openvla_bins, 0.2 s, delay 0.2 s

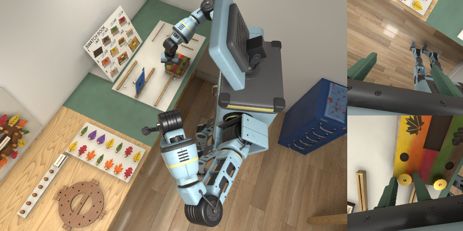R -31 -327 1573, -6 45 89, 100 5 4, 32. L -23 112 943, -5 45 89, 16 -88 45, 110. Base. Camera 2120, 6 -45 -89

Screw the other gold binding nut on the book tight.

129 128 128 133 89 52 73 128 128 128 128 128 128 255 128 128 128
